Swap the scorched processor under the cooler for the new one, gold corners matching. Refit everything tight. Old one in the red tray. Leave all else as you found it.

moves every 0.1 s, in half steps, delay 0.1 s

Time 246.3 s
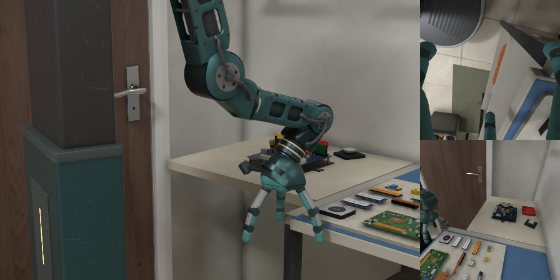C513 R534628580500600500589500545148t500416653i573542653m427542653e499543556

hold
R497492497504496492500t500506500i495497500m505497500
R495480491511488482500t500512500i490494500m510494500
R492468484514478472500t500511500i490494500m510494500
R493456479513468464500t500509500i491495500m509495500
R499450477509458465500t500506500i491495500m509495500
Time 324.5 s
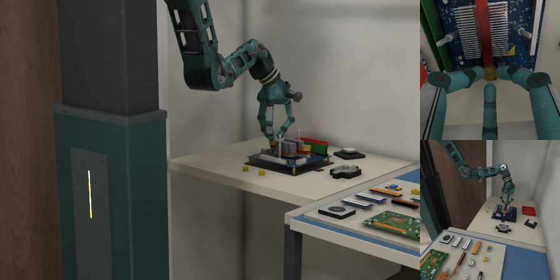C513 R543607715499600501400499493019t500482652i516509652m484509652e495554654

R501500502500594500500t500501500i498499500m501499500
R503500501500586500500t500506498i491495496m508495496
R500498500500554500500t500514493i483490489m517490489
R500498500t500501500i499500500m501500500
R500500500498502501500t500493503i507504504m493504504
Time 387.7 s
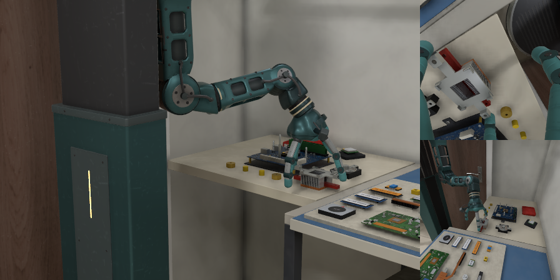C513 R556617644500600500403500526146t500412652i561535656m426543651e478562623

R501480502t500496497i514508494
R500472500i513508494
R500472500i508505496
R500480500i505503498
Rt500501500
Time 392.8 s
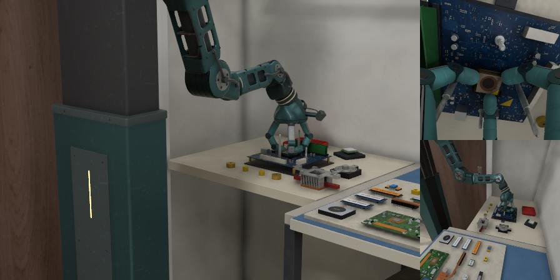C513 R554619705500600500410500455033t500475636i522513636m478513636e497557646

hold
Rt500501499i498499499m502499499
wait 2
R500488500
R500474500t500501500
R499452498
R501432502
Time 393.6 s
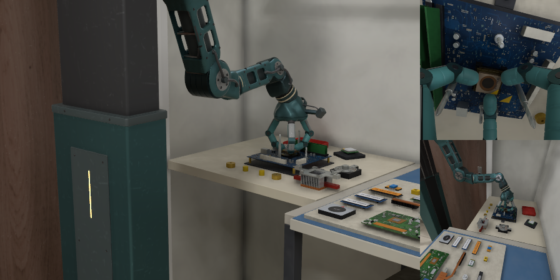C513 R554618705500600500410500455033t500475635i521512636m479512636e496557645

R509414520499496498500
R519408542500490494500
R531428572499482490500
R541454594497476486500
R546474605497474484500
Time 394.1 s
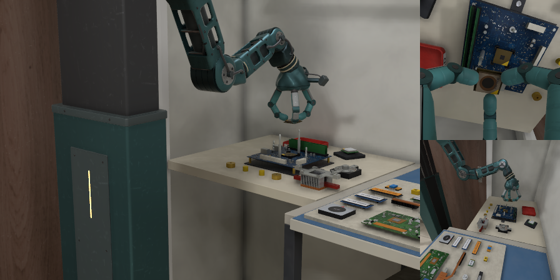C513 R558596713505600500414504449033t500475636i521512636m479512636e501553653

R547486607496474482500t500502499i497498499
R544492603496476482500m503498499
R541498596497478484500
R531508572498482488500i496498498
R520514546499488492500
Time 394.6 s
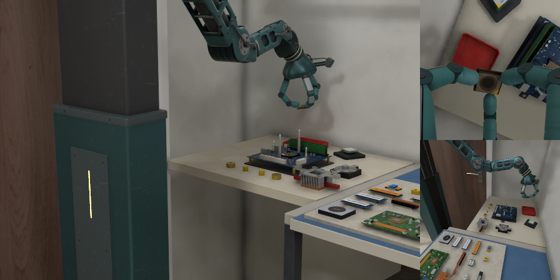C513 R570592741520598498429513430032t500475636i521512636m479512636e511537674

R510512522501494496500
hold
Ri497498498
Ri498499499m502499499
R500502500
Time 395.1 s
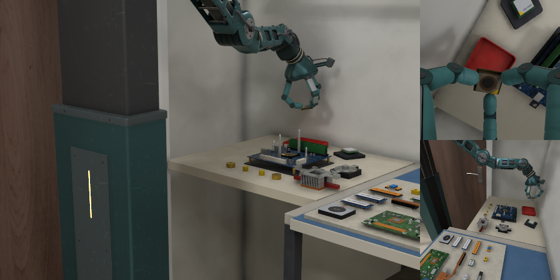C513 R573594748524597498434515426032t500475636i521512636m479512636e513530680

R500510500e500510500
R500524500e500526500
R500540500e500540500
R500550500e500544500
R500552500e501542502
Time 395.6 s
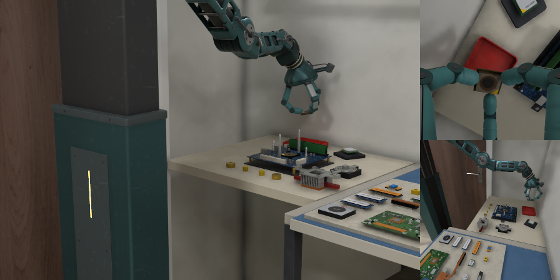C513 R573599748524597499434515426032t500475636i521512636m479512636e513535680

R500548500e501540502
R500544500e500540500
R500538500e500542500
R500536500e499542498
R500532500e497544499
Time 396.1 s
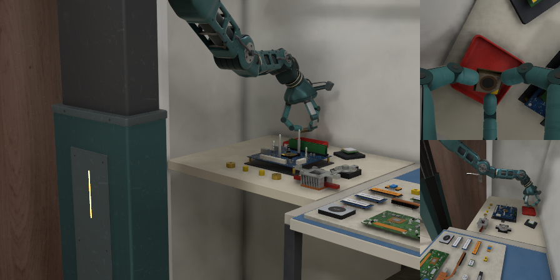C513 R573612748524597499434515426032t500475636i521512636m479512636e513546680

R500518500e497534499
hold
hold
hold
hold
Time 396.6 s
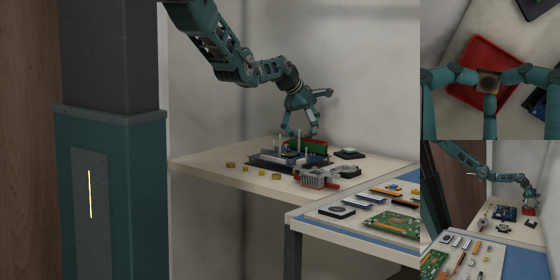C513 R573616748524597499434515426032t500475636i521512636m479512636e513553680

R502504499
R502516499502502499500
R501528497
R501532497499502498500
R502526499
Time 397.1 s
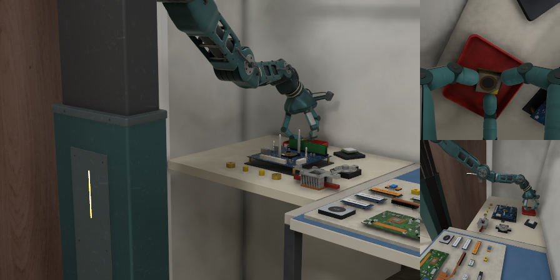C513 R573619747524597499433516427032t500475636i521512636m479512636e514552680

R500516500
hold
R500500500
hold
hold
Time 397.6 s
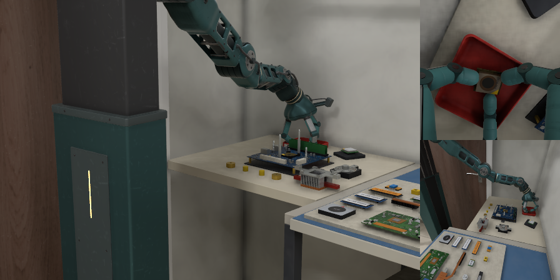C513 R573624747525597499433516427032t500475636i521512636m479512636e514550681

Rt500501500
R500502500t500501500i499500500m501500500
Rt500499500i501500500m499500500
Rt500498500i501501500m499501500
Rt500497500i502501500m498501500
Rt500496500i503502500m497502500
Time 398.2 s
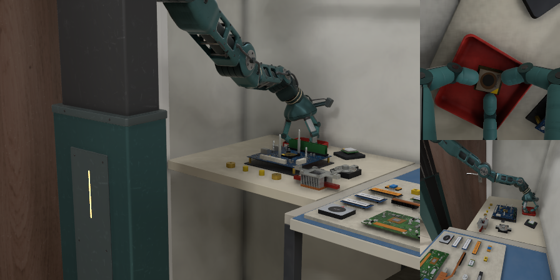C513 R573624747525597499433516427034t500474636i522513636m478512636e514550682

Rm497502500
R500496500
R500480500t500498500i502501500m497502500
R501464497i502501500
R508452491501506504500
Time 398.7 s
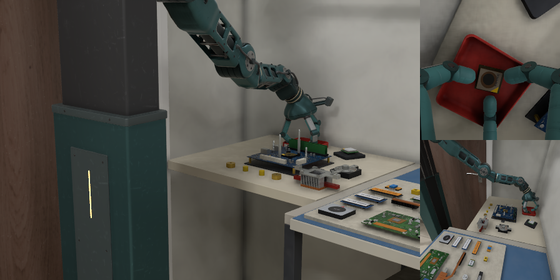C513 R573623747525597499433516427041t500471636i525514636m475514636e514551681

R519442483504516505500
R541430467508532510500
R559422450509544514500
R571416442510554518500
R572420439508558518500
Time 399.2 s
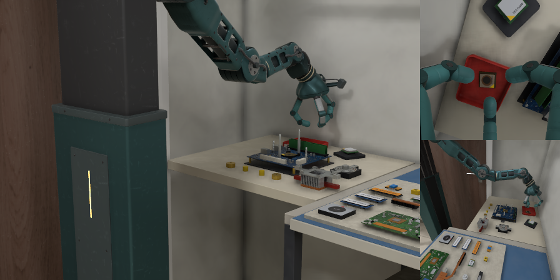C513 R581605740518598499418514444045t500469636i527515636m473516636e518552677

R572424439504556518500
R567436443502552518500
R548468460502538512500
R528498476500522506500
R511508490
